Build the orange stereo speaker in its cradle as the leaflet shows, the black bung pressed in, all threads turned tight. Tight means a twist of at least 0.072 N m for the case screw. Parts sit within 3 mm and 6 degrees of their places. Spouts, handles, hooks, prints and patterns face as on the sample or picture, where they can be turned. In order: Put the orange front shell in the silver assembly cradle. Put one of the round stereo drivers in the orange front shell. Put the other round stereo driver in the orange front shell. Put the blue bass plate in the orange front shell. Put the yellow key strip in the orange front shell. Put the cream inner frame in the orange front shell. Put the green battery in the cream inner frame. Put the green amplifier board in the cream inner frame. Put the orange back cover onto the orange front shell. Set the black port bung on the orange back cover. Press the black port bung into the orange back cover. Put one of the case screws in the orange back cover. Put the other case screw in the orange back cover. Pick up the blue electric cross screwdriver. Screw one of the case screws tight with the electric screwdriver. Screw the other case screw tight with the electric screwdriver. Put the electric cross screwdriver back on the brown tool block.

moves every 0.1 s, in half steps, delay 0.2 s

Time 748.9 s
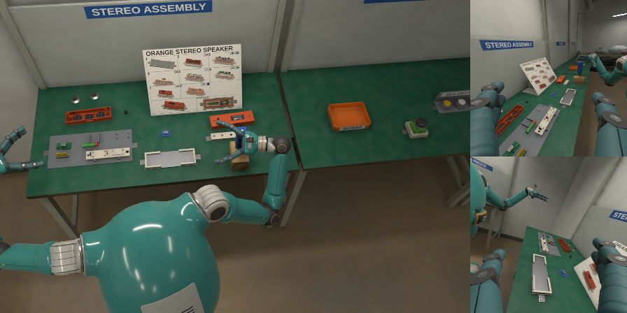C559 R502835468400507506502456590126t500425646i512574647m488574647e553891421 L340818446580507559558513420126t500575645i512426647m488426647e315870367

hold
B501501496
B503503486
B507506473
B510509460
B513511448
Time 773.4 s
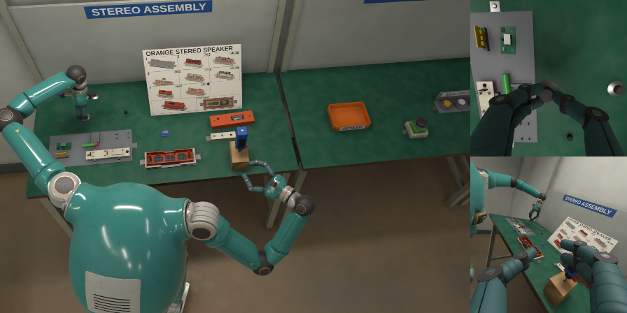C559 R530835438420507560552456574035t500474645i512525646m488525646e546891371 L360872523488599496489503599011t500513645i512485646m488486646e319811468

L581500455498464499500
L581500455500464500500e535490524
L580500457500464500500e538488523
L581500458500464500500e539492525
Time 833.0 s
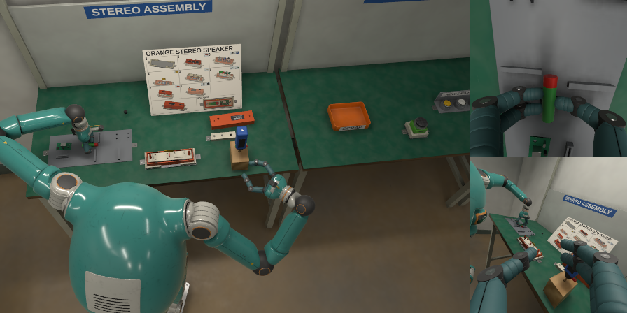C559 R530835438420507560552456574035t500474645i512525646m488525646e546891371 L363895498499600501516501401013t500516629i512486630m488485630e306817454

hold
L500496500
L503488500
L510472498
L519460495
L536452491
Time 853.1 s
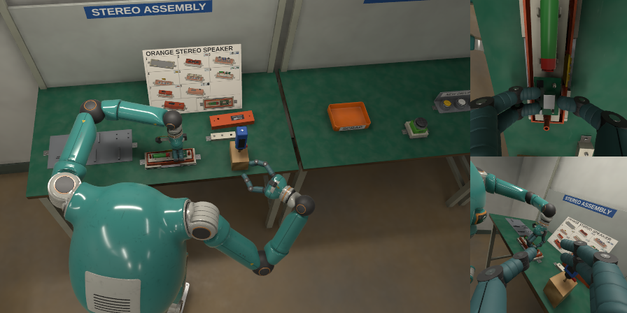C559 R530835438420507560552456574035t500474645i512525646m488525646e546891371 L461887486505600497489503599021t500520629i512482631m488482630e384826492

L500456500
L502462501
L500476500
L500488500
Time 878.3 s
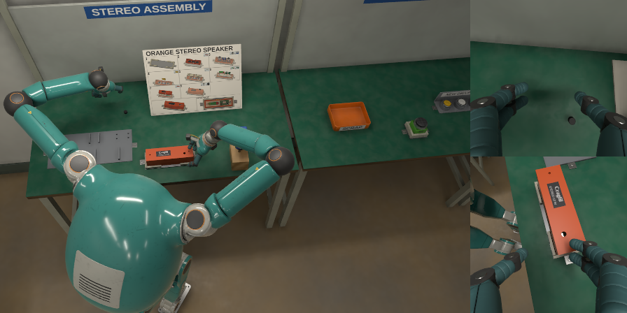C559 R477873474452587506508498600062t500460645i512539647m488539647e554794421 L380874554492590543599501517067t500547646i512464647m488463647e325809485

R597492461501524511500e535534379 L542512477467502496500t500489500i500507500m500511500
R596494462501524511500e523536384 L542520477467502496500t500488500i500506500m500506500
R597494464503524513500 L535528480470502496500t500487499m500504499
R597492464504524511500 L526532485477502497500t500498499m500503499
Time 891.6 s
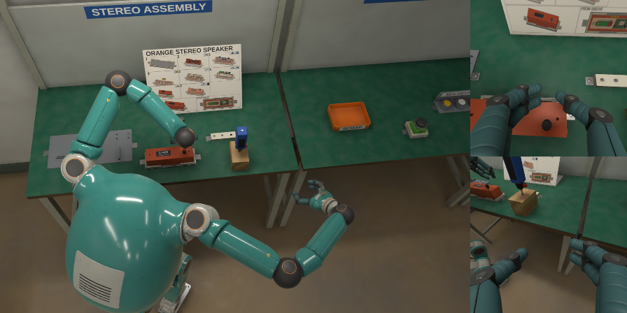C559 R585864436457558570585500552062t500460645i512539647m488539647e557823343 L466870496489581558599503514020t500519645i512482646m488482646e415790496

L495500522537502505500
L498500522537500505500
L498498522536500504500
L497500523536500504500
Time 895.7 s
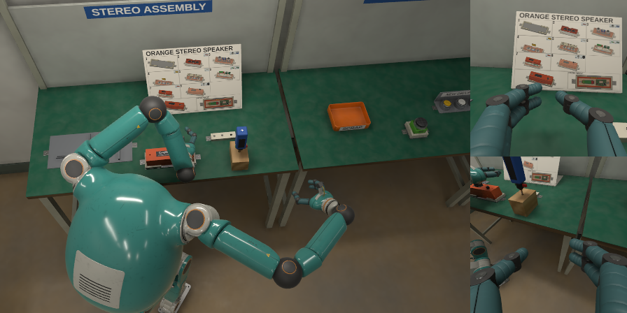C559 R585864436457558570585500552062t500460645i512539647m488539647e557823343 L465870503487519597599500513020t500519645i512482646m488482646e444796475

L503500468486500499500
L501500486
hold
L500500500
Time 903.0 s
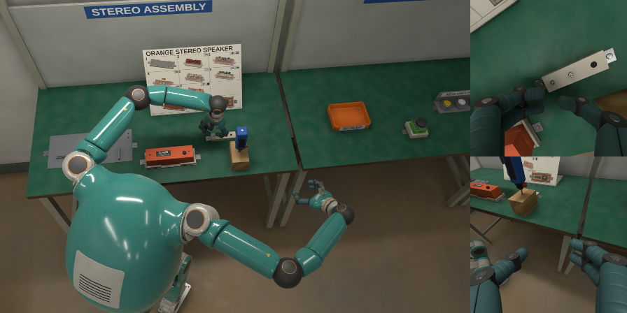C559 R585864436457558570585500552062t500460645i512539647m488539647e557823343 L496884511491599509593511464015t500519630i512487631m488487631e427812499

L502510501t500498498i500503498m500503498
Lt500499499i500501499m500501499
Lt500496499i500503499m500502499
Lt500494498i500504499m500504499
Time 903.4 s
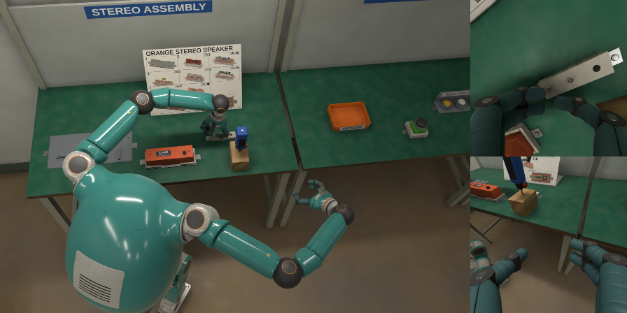C559 R585864436457558570585500552062t500460645i512539647m488539647e557823343 L497888512490599505592512462010t500516628i512488629m488489630e430817498

Lt500499501i500498501m500498501
hold
hold
L500502500498500499500
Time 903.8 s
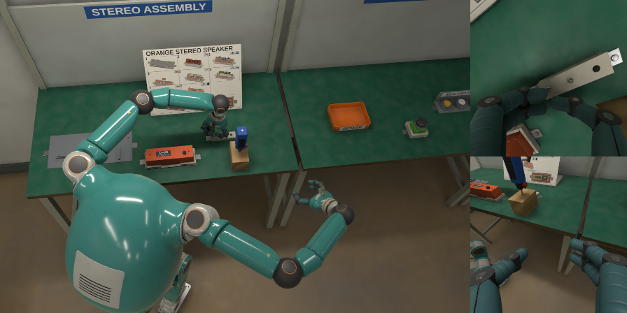C559 R585864436457558570585500552062t500460645i512539647m488539647e557823343 L497888512490599505592512462006t500512628i512489629m488490630e430817498

L498504499
L498510499
L498514499
L498518499
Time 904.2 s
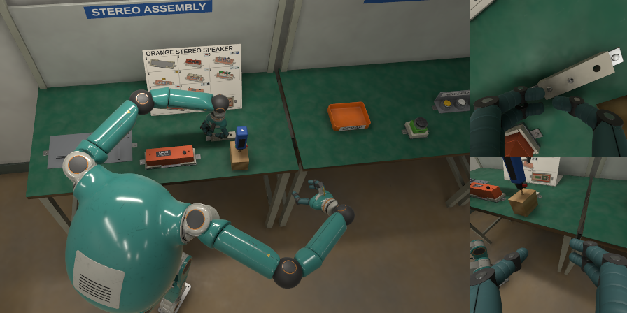C559 R585864436457558570585500552062t500460645i512539647m488539647e557823343 L497888512490599505592511462009t500514629i512487630m488487630e430817498

L500518500
L500516500
L500510500
hold
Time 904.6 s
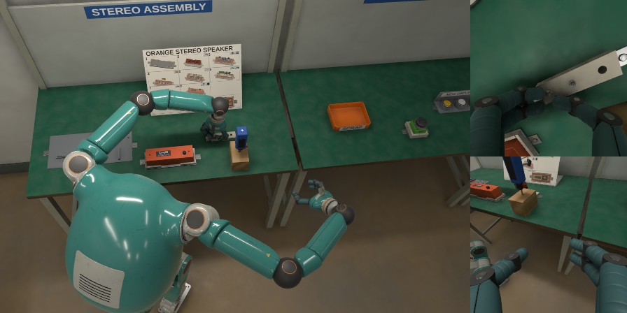C559 R585864436457558570585500552062t500460645i512539647m488539647e557823343 L497892512490599505592511462009t500514629i512487630m488487630e430819498

hold
Lt500496500i500504500m500505500
hold
Lt500496501i500505500m500505500
Lt500497501i500505500m500505500
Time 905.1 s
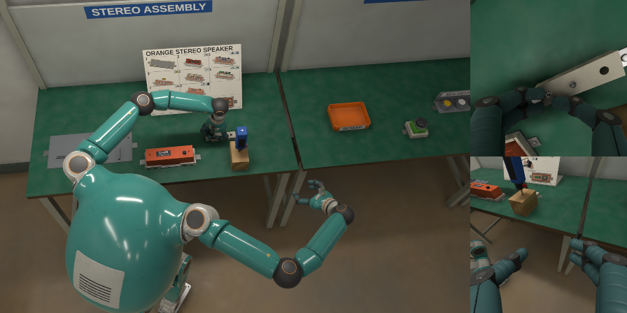C559 R585864436457558570585500552062t500460645i512539647m488539647e557823343 L497893512490599505592511462006t500512629i512489630m488489631e430819498

Lt500501500i500501500m500500499
Lt500499498i500502498m500500499
Lm500500499
Lt500497498i500503498m500502499
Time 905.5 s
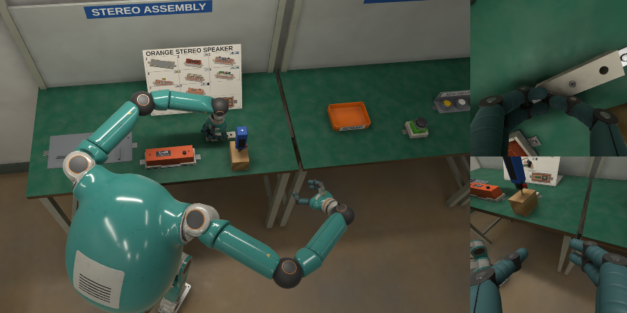C559 R585864436457558570585500552062t500460645i512539647m488539647e557823343 L497892512490599505592511462001t500510629i512490631m488493630e430819498

Lt500497499i500503499
hold
Lt500498499
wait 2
L500498500
L500494500
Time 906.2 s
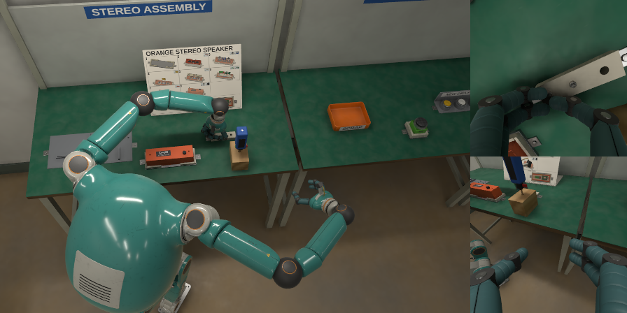C559 R585864436457558570585500552062t500460645i512539647m488539647e557823343 L497893512490599505592511462000t500510629i512490631m488495629e430819498

L500488500
L500484500
L500484500
L500484500
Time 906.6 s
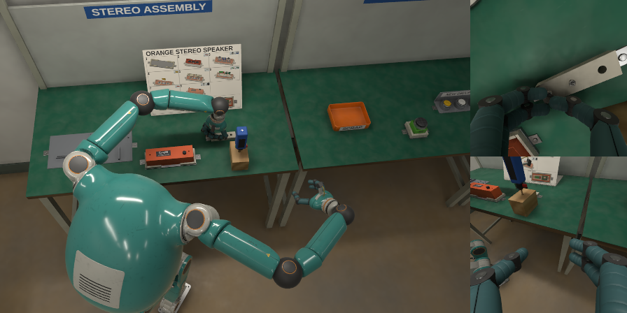C559 R585864436457558570585500552062t500460645i512539647m488539647e557823343 L497891512490599505592511462000t500510629i512490631m488495629e430819498

L500488500
L500492500
L500496500
hold
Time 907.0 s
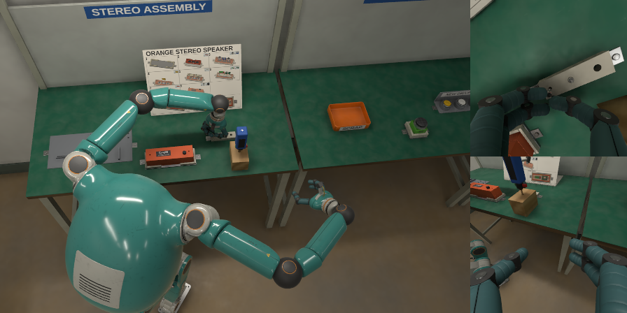C559 R585864436457558570585500552062t500460645i512539647m488539647e557823343 L497888512490599505592511462000t500510629i512490631m488495629e429817498

hold
L500494500
L498486499500498500500
L489472494500496500500
L476460488500494500500
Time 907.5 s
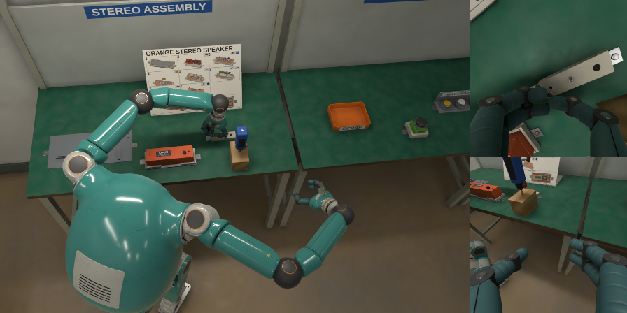C559 R585864436457558570585500552062t500460645i512539647m488539647e557823343 L497887512490599505592511462000t500510629i512490631m488495629e429816498

L455454479500490500500
L439458470500486500500
L423470465499484502500e428454524
L414482460499482502500e423458522
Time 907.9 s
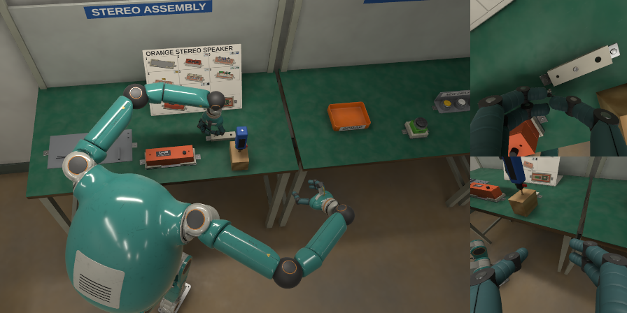C559 R585864436457557570585500552062t500460645i512539647m488539647e557823343 L491879509490599505594511467000t500510629i512490631m488495629e423810501

L409494456499480502500e422466519
L408500455499478502500
L410498455499478502500
L408498455499478502500
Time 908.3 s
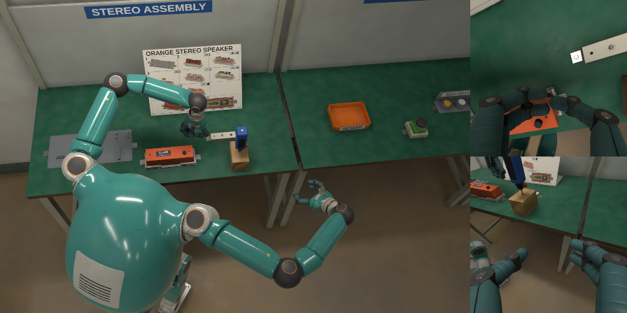C559 R585864436457557570585500553062t500460645i512539647m488539647e557823343 L473875500490599503597510480000t500510629i512490631m488495629e406801505

L408498455499478502500
L409494456499480502500
L411492457499480502500t500498499i500504498e425478493
L415492458499480502500
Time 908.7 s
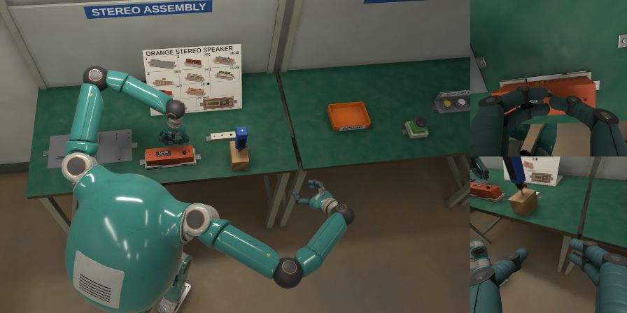C559 R585864436457557570585500553062t500460645i512539647m488539647e557823343 L453874490490599502599510497000t500510629i512490631m488495629e389796507

L431500467499484502500
L451510475499490502500
L472520487499494502500
L488524495t500499500m500499501
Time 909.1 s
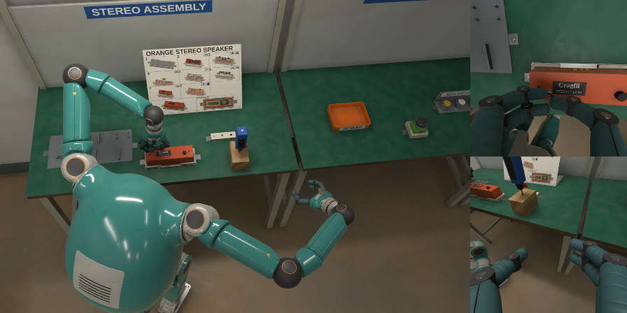C559 R585864436457557570585499553062t500460645i512539647m488539647e557823343 L436873481490600500599510511000t500510629i512490631m488495629e374793505

L497520497
L500514500500500500500i500503499
Lt500499499m500501500
L500502500t500499499m500501500
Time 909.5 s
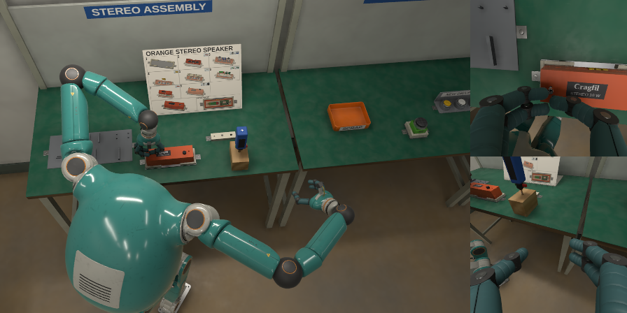C559 R585864436457558570585500552062t500460645i512539647m488539647e557823343 L432878479490599499599510513000t500509629i512493630m488494629e372795506

Lt500498499
Lm500501500
Li500501500
Lt500499500m500501500
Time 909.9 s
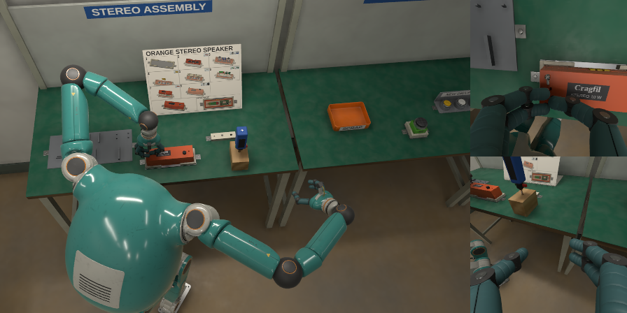C559 R585864436457558570585500552062t500460645i512539647m488539647e557823343 L432879479490599499599510513000t500508628i512493630m488495630e372796506

Lt500499500i500502500
Lt500499500m500501500
L503500500t500499500m500502500
Lt500498499
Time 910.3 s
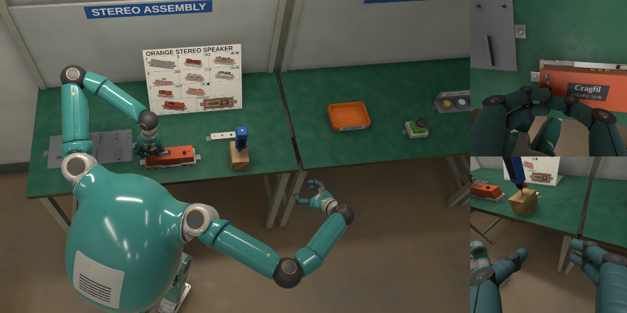C559 R585864436457558570585500552062t500460645i512539647m488539647e557823343 L432879479490599499599510513000t500507628i512494630m488495630e372796506

Lm500502499
Li500501499
L500498500t500500501i500501500m500501500
L500492500
L500484500
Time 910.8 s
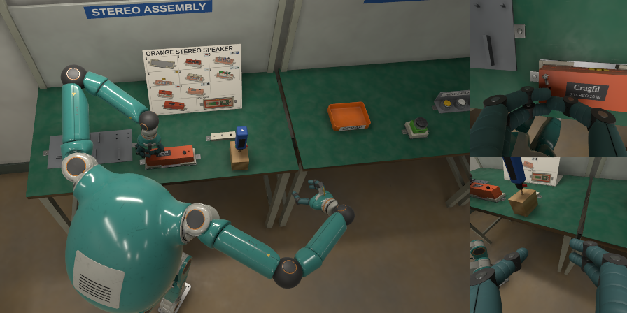C559 R585864436457558570585500552062t500460645i512539647m488539647e557823343 L432879479490599499599510513000t500506628i512495630m488496630e373796506

L500470500t500499500
L500464500t500496497i500503498m500503498
L500470500t500493496i500505497m500505497
L500480500t500498499i500502499m500502499
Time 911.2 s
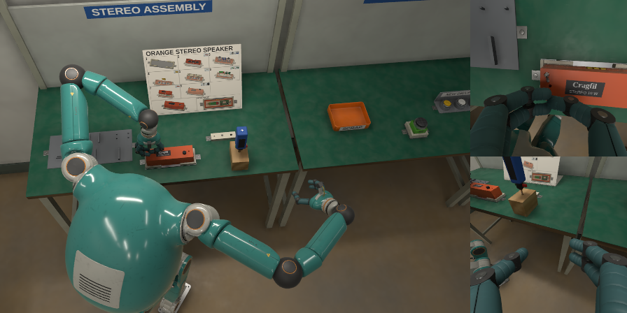C559 R585864436457558570585500552062t500460645i512539647m488539647e557823343 L432875479490599499599510513000t500506629i512495630m488496630e371794505

Lt500500501i500500501m500501500
L500498500
hold
Lm500501499
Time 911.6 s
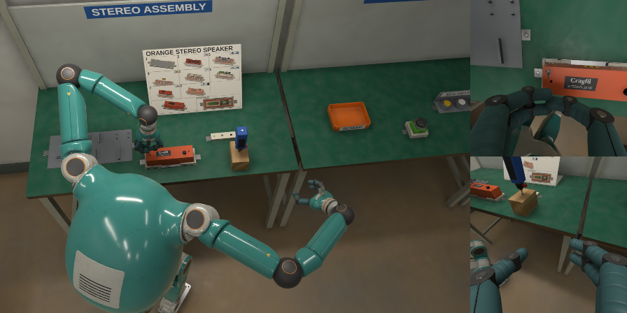C559 R585864436457558570585500552062t500460645i512539647m488539647e557823343 L432870479490599499599510513000t500505629i512496630m488497630e370792504

hold
Lt500503504i500497504m500496504
Lt500519514i500479515m500480515
Lt500544519i500456519m500461520
Lt500558513i500439511m500447514
Lt500548502i500458503m500451502
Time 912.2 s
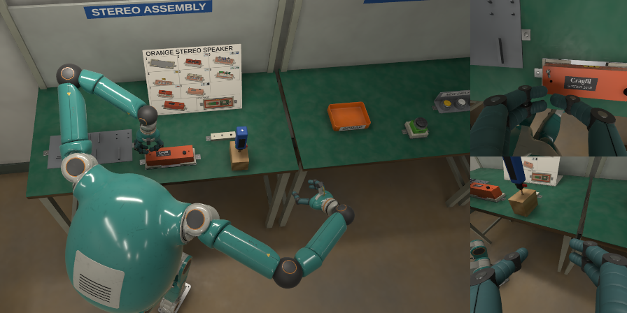C559 R585864436457558570585500552062t500460645i512539647m488539647e557823343 L432870479490599499599510513015t500517639i512484641m488485641e370792504

Lt500528497i500476497m500468496
Lt500512496i500487496m500483495
Lt500505498
Lt500500499i500498499m500499499
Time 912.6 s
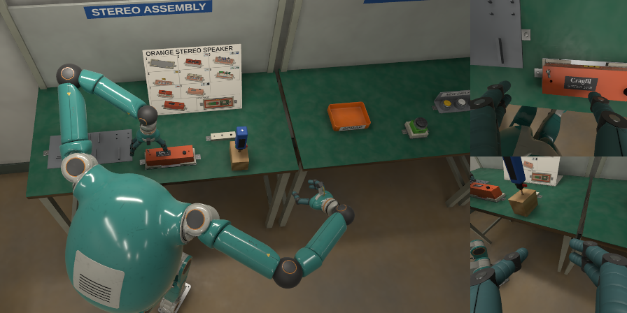C559 R585864436457558570585500552062t500460645i512539647m488539647e557823343 L432870479490599499599510513123t500572647i512433649m488431648e370792504

L500500503498502499500t500491500i500510500m500509500
L498500506495504496500t500488500i500512500m500512500
L497502510489508491500t500489499i500511499m500511499
L496502515482514488500t500492499i500510499m500510499
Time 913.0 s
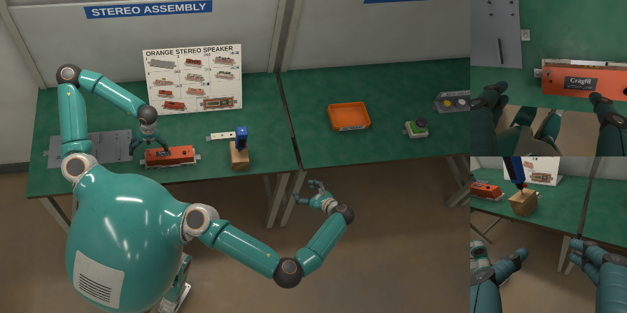C559 R585864436457558570585500552062t500460645i512539647m488539647e557823343 L432870479490600498599510512118t500568646i512434647m488433647e370792504

L495502519479518485500t500494500i500511500m500511500
L493504521477518484500t500495500i500512500m500512500
L495504519477518484500t500494500i500512500m500512500
L495504519477518484500t500493500i500512500m500512500
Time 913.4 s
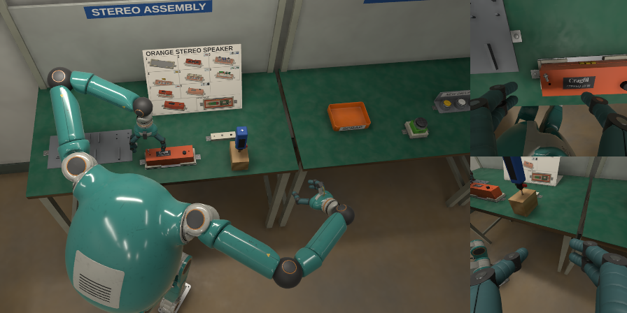C559 R585864436457558570585500552062t500460645i512539647m488539647e557823343 L431871483499599486600501501093t500558646i512448647m488447647e361797504

L495504519477518484500t500492500i500512500m500512500
L495504519477518484500t500491500i500512500m500512500e473518496
L496508517481516485500t500491500i500512500m500512500
L497510513488512490500t500491500i500512500m500512500
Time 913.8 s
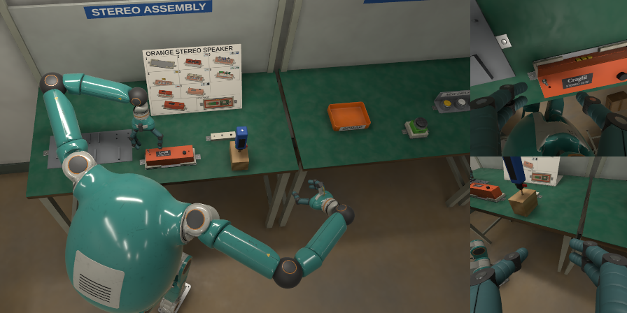C559 R585864436457558570585500552062t500460645i512539647m488539647e557823343 L430872486508594468598488488070t500549646i512462647m488462647e352804503

L498514506491508495500t500490500i500512500m500512500
L499516502t500488500i500512500m500512500
L500516500500500500500t500488500i500511500m500511500
L500510500t500488500i500505500m500505500
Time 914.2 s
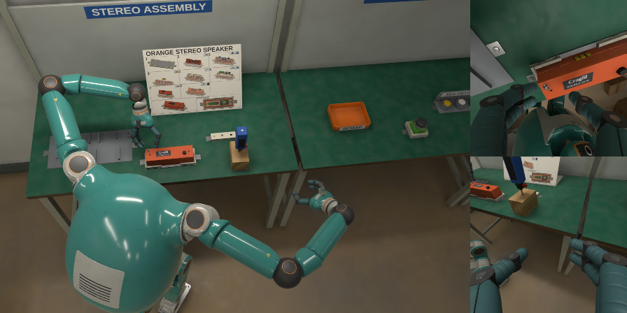C559 R585864436457558570585499552062t500460645i512539647m488539647e557823343 L429874488511590458596480481044t500538646i512477647m488476647e350807503

L500506500t500488500i500504500m500505500
L500502500t500487500
Lt500498499i500504499m500504499
Lt500499500i500501500m500501500
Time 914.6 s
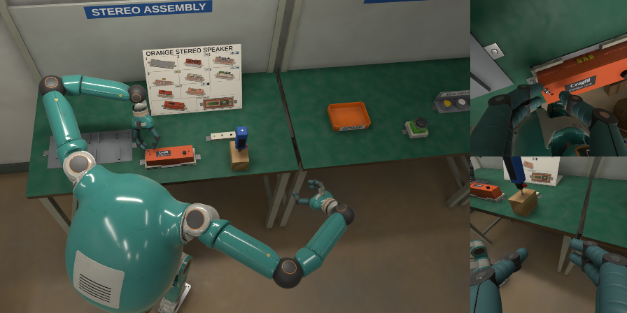C559 R585864436457558570585500552062t500460645i512539647m488539647e557823343 L429876488511590459596480482021t500522646i512484647m488484647e350808504

Lt500497499i500502499m500502499
Lt500491498i500504499m500505499
Lt500487496i500508497m500508497
L500502500t500500501i500498501m500498501
Lt500504502
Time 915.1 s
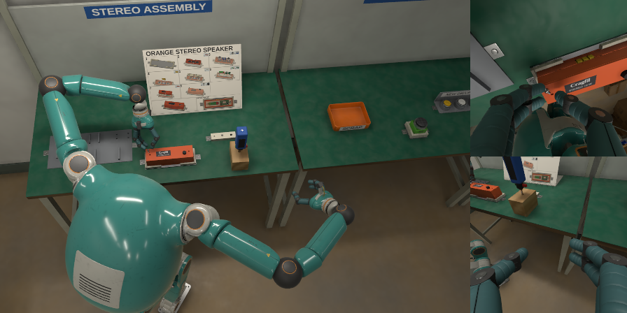C559 R585864436457558570585500552062t500460645i512539647m488539647e557823343 L429876488511590459596480481012t500516645i512487646m488488646e350808504

L500506500
L500510500
L500512500m500499500
L500510500
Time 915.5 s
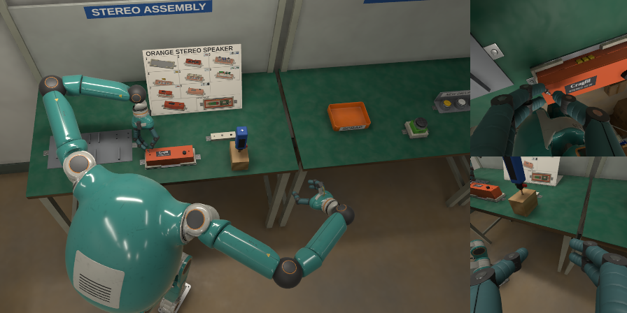C559 R585864436457558570585500552062t500460645i512539647m488539647e557823343 L429877488511590459596480482011t500515645i512486647m488487647e350808504

L500508500498498499500
L500506500
L500502500500500500500
hold
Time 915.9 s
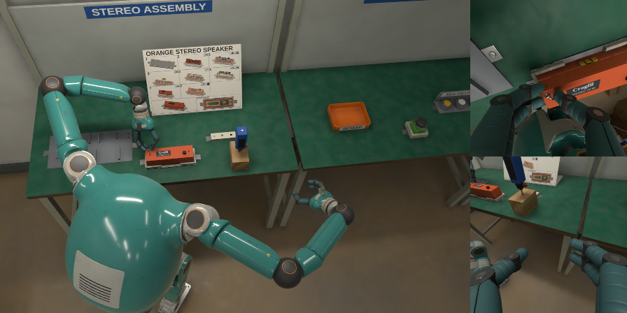C559 R585864436457558570585500552062t500460645i512539647m488539647e557823343 L429879488511590458596480482013t500516645i512486647m488486647e350809504

L500500500
hold
Lt500498500i500502500m500502500
Lt500495500i500505500m500505500
Li500506500m500505500
Lt500495500i500506500m500500499
